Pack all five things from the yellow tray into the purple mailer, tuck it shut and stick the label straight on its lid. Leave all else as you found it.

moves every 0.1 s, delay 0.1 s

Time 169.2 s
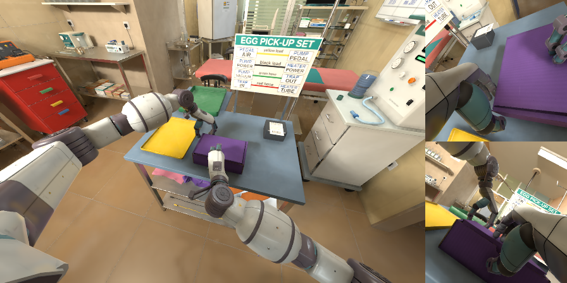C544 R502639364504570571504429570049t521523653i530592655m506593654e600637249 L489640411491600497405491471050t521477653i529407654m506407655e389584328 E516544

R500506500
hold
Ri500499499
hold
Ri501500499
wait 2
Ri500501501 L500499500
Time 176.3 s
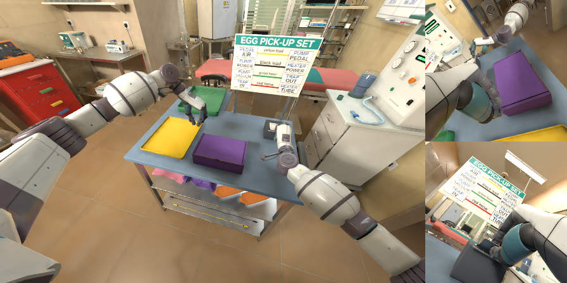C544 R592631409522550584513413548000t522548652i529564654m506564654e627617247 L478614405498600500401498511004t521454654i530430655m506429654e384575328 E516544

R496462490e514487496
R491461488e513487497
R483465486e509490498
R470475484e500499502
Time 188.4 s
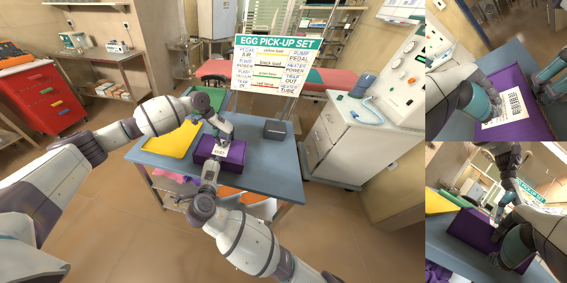C544 R501645354519576562521435573026t521535653i530581655m506580654e584647243 L511633383498600501401498511001t520452653i530431654m506430654e394588329 E516544

L495505483
L495505483
L495505484
Rm500502500 L495505483
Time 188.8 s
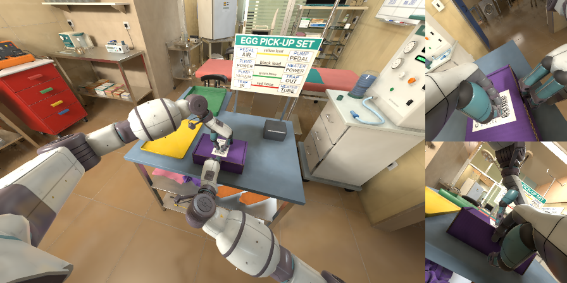C544 R501645354519576562521435573026t521535653i530581655m505581655e584647243 L509633377499600501401498511002t520453653i530431654m506430654e389588326 E516544

L495505483
L495505485
Rm500503501 L497505490
hold
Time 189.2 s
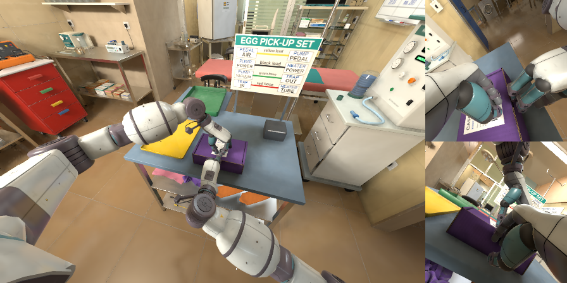C544 R501645354519576562521435573026t521535653i530581655m506581654e584647243 L507633371499600501401498511002t521453653i530431654m506430654e385589323 E516544

hold
hold
R499495491t500497500i500503500m500506501 L499489500t501503500i500497500m500497500
R498488481t500494500i500506500m501511500 L495475502t501512501i500488501m500490501
R505481478497500501500t500491500i500509500m500510500e507499494 L483468508t500520500i500481500m500481500
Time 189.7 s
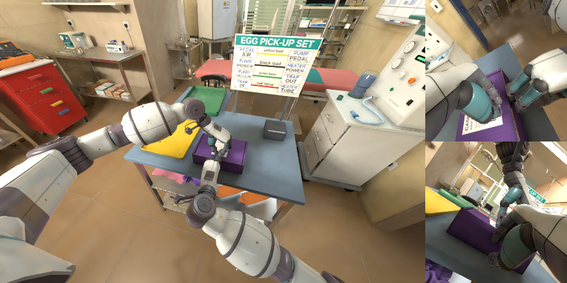C544 R501644350519577562521436574030t521533653i530583655m506585655e584647241 L507630370498600501401498511005t521454653i530430654m506429654e384586323 E516544

R515478480495500502500t500491500i500509500m500507499e513496496 L470473512t500521500i500481500m500485500
R523476485494500502500t500493500e517494497 L461478517i500486500m500486500
R527478489493500502500e518494498 L457484519
R529476491493500502500e518493500 L456484520i500497500
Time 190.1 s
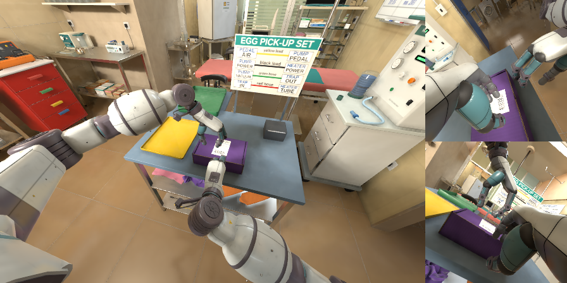C544 R508634343516581556523441578049t521524653i530592655m506593654e591645240 L493619377499600501401499511046t521476653i530409655m506410654e376580321 E516544

R529476490492500502500e517492501 L457484519
R529475490493501501500e516491502 L457483519
R527478491494501501500e515491502 L460485518
R516487494495500501500 L475491511
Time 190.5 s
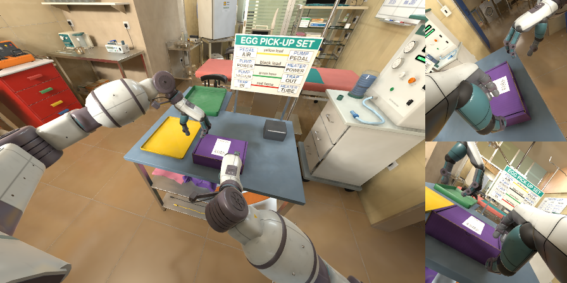C544 R520624338514587548525450583050t521523653i530593655m506593654e599641240 L474612385499600501401499511050t521477653i530407655m506407655e368574317 E516544

R506496498498500500500 L492498504
hold
hold
R499500500
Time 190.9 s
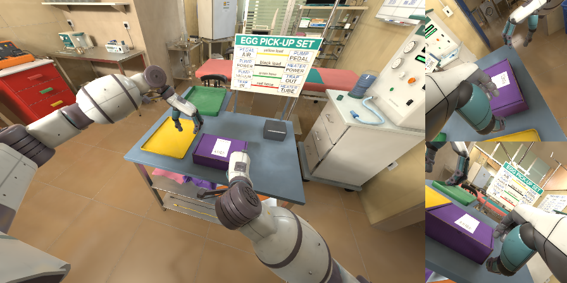C544 R523622337513588545525453585050t521523653i530593655m506593654e600641240 L470610387499600500401498511050t521477653i530407655m506407655e368574316 E516544

hold
R499499499 L500500499
R499499499
hold
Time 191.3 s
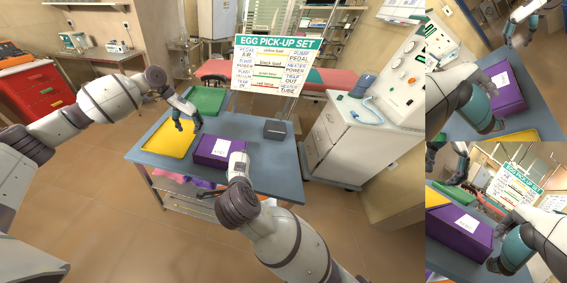C544 R523622337513588545525453585050t521523653i530593655m506593654e599641241 L470610386498600500401498511050t521477653i530407655m506407655e368573316 E516544

hold
hold
hold
hold
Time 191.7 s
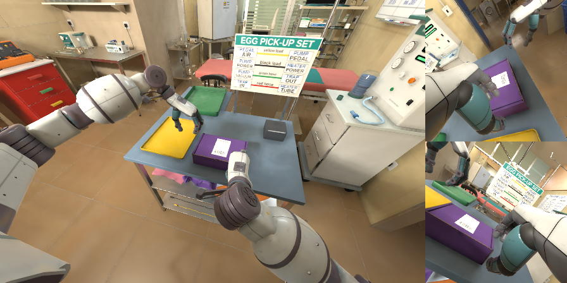C544 R523622337513588545525453585050t521523653i530593655m506593654e599641241 L470610386498600500401498511050t521477653i530407655m506407655e368573316 E516544

hold
hold
hold
hold
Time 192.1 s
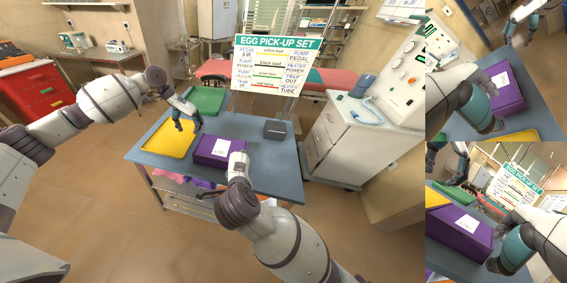C544 R523622337513588545525453585050t521523653i530593655m506593654e599641241 L470610386498600500401498511050t521477653i530407655m506407655e368574316 E516544

done
